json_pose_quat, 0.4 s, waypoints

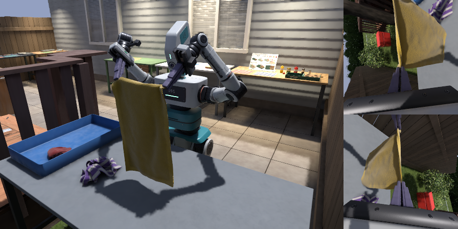R 605 14 515, 68 42 -59, 71 -18 68, 3. L 604 282 516, 80 -10 -59, -60 -6 -80, 4. Base. Camera 1315 779 739, -77 -52 -37, -55 83 -1
{"right": {"position": [0.605, 0.014, 0.515], "rotation": [0.103, 0.631, 0.631, 0.439], "gripper": 0.003}, "left": {"position": [0.604, 0.282, 0.516], "rotation": [0.274, -0.633, 0.630, -0.358], "gripper": 0.004}, "base": [0.000, 0.000, 0.000]}

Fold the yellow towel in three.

{"right": {"position": [0.554, 0.014, 0.454], "rotation": [0.071, 0.654, 0.655, 0.372], "gripper": 0.000}, "left": {"position": [0.553, 0.281, 0.454], "rotation": [0.229, -0.655, 0.653, -0.305], "gripper": 0.000}}
